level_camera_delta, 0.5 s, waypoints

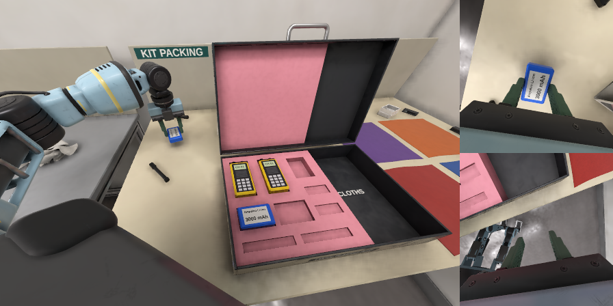R 380 263 12, 0 100 0, 100 0 0, 50. L -225 368 498, 0 100 1, 92 -1 39, 49. Base. Head 25 44. Camera 424, 0 70 71, 100 0 0

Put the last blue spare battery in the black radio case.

R500500500 L531425333499569500490 B500500500
